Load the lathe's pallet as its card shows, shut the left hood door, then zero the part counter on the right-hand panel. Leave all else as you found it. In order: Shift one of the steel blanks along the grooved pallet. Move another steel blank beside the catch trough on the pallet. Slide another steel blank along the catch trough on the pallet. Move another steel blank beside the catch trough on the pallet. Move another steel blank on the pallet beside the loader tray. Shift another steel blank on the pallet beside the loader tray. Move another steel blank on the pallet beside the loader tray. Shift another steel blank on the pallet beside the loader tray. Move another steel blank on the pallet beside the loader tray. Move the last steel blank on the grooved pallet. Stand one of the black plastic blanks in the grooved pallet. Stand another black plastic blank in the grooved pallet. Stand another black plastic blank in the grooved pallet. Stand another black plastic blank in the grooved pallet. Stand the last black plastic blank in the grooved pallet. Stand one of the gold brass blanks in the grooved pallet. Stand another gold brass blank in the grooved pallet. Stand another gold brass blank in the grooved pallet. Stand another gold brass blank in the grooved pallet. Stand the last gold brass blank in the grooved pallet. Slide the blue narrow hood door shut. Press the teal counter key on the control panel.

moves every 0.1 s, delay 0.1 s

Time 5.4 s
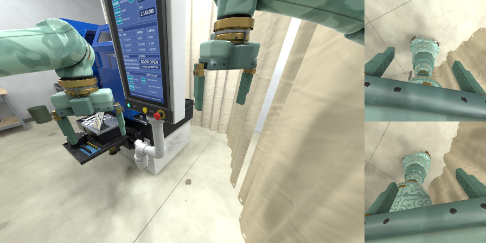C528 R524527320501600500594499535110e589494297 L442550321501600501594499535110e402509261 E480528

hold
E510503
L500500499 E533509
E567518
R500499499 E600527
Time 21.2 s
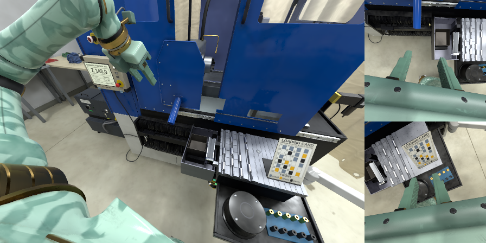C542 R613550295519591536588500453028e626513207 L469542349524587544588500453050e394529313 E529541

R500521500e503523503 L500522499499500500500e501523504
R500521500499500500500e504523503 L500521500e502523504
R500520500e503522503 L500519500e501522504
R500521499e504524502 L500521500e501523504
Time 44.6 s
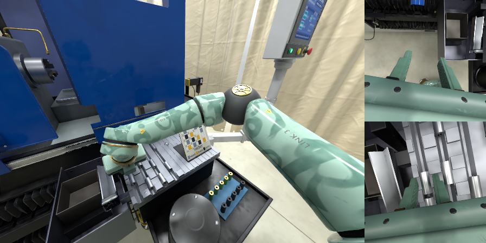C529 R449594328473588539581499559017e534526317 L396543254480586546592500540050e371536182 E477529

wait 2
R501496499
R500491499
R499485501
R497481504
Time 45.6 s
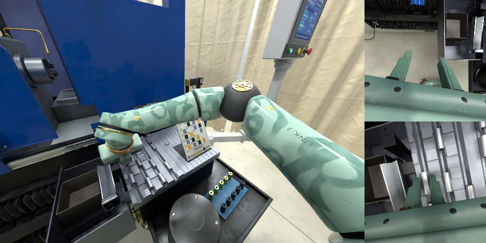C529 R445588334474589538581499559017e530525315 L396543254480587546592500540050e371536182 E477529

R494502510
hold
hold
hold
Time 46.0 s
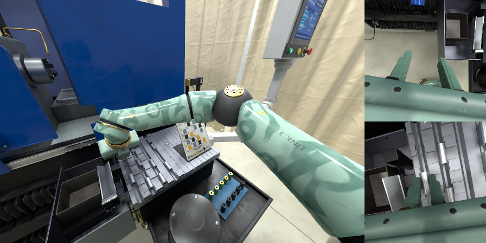C529 R442588338473588539581499559017e529526315 L396543254480586546592500540050e371536182 E477529

R500506500
R500513500500501500500
R500514500
R500510500
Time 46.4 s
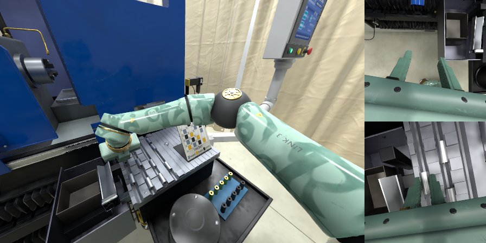C529 R442593338474588539581499558017e528528315 L396543254480587546592500540050e371536182 E477529

R501505499
R501502499500500500511
hold
hold
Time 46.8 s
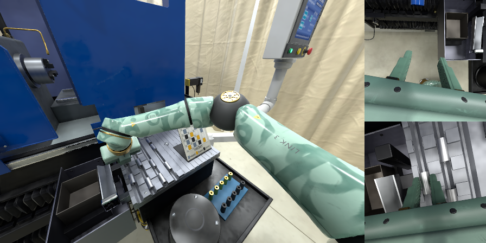C529 R442594338474588539581499558028e528529315 L396543254480586546592500540050e371536182 E477529

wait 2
R500495500
R501490500
R503484499
R509481497
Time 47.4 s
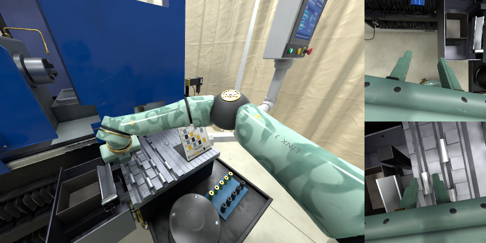C529 R443592338474588539581499558028e529527315 L396543254480587546592500540050e371536182 E477529

R522486495
R533494494
R533501494
R525503495
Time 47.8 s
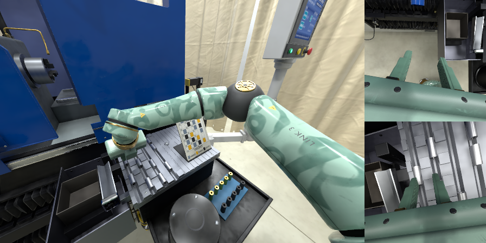C529 R452587336473588539581499558028e539523318 L396543255480586546592500540050e371536182 E477529

R514503497
hold
hold
R500500499
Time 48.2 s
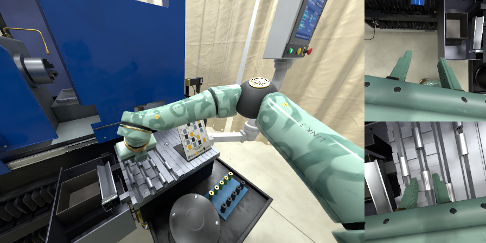C529 R457588335473588539581499558028e543522318 L396543254480587546592500540050e371536182 E477529

R500501499
R501507499
R501513500
R501513500
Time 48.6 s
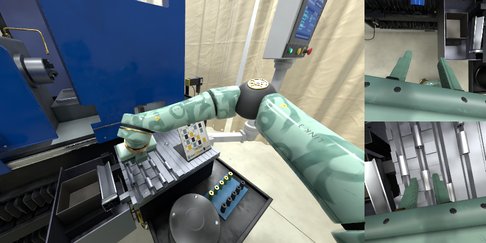C529 R457591335474588539581499558028e542524319 L396543254480586546592500540050e371536182 E477529

R500510499
R501505499
R501502499500500500472
hold
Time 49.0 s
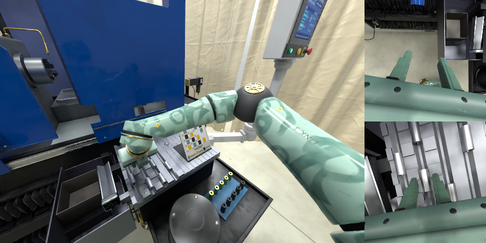C529 R457594335474588539581499558026e542526319 L396543254480586546592500540050e371536182 E477529

R500500500
hold
R500499500
R500496500
R500492500
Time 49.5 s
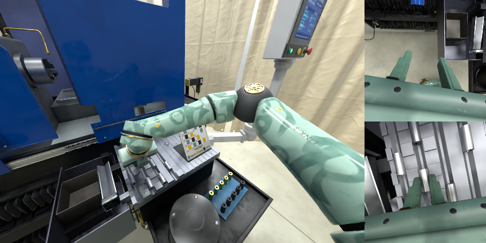C529 R457594335474588539581499558017e542525319 L396543254480587546592500540050e371536182 E477529

R499486500
R497482501
R488483508
R477487517
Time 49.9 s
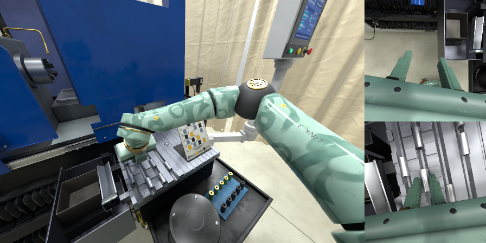C529 R455588337474588539582499558017e540523318 L396543255480586546592500540050e371536182 E477529

R465496527
R456502533
R454504534
R458504532
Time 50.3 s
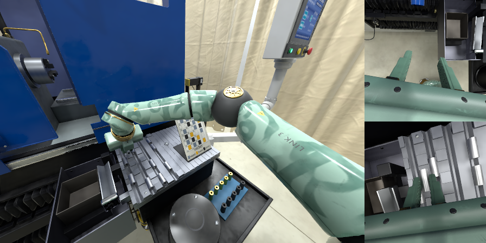C529 R438588349475589538581499558017e523529313 L396543254480587546592500540050e371536182 E477529

R470502524
R481501515
R491500507
R497500502
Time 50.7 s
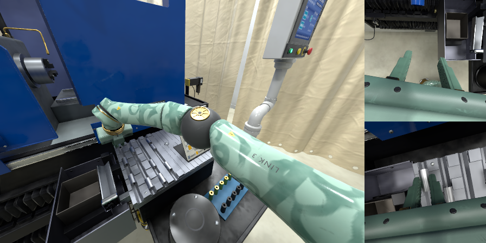C529 R429589356474589538581499558017e510536306 L396543254480586546592500540050e371536182 E477529

hold
hold
R500505499500499500500
R501511498
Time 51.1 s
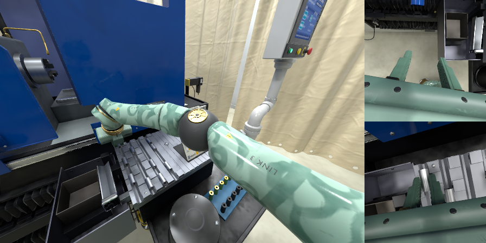C529 R429590356474588539581499558017e510536306 L396543255480586546592500540050e371536182 E477529

R501512498
R501508499500500501500
R501504500
R501501500500500500511
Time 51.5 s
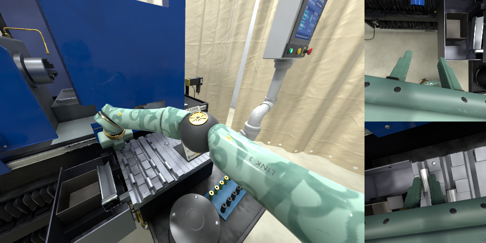C529 R429594356473588538581499559017e511538307 L396543254480587546592500540050e371536182 E477529

R500500499
hold
hold
R501499500
R500495500
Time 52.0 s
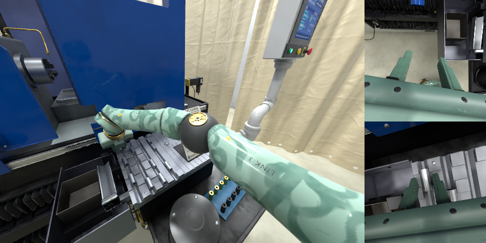C529 R429594356473588538581499559028e511538307 L396543254480586546592500540050e371536182 E477529

R501490500
R503484499
R509482498
R521487496
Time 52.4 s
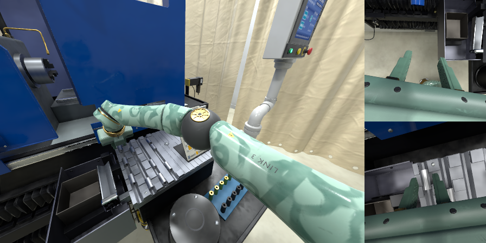C529 R430589356473588538581499559028e513534308 L396543255480586546592500540050e371536182 E477529

R533494495
R533500495
R526503495
R513503497
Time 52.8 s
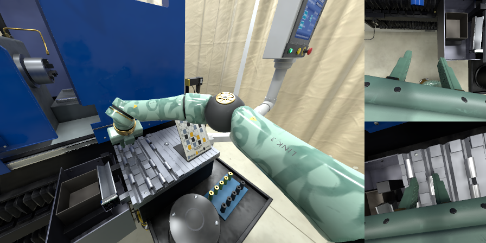C529 R442588354473588539581499559028e527529315 L396543254480586546592500540050e371536182 E477529

R505501498
R501500499
hold
R500501500
R500507500
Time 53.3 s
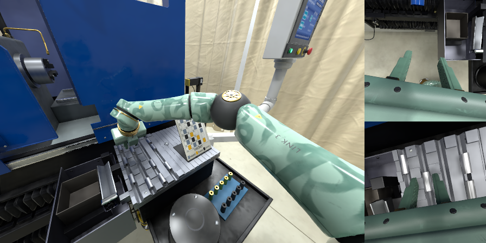C529 R444588354473588538581499559028e529529316 L396543254480586546592500540050e371536182 E477529

R500513501e500511502
R500514501
R501510501
R500505499
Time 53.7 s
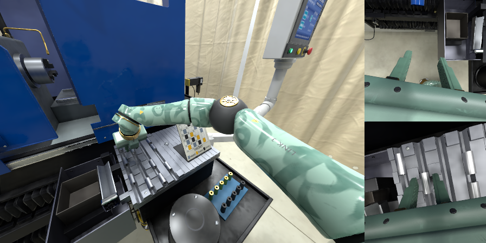C529 R444594354473588538581499559028e528533316 L396543254480587546592500540050e371536182 E477529

R500502499
hold
hold
R501499500500500500472
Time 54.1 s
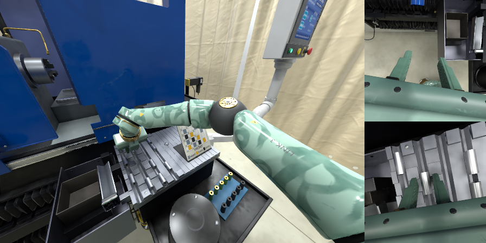C529 R444595354473588538581499559028e528533316 L396543254480586546592500540050e371536182 E477529

hold
hold
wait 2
R500496500
R500491500
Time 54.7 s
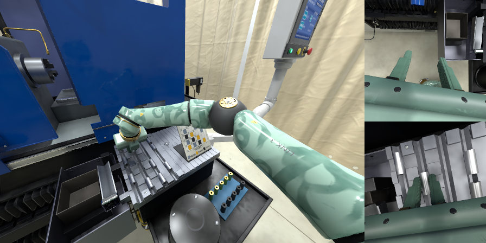C529 R444594354473588538581499559017e528533316 L396543254480586546592500540050e371536182 E477529

R499485500
R497481503
R491486512
R486493520
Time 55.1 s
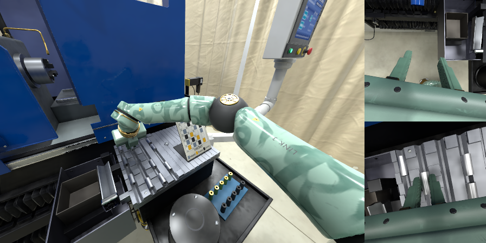C529 R442588356473588538581499559017e526531315 L396543255480586546592500540050e371536182 E477529

R485500520
R488503516
R494502510
hold
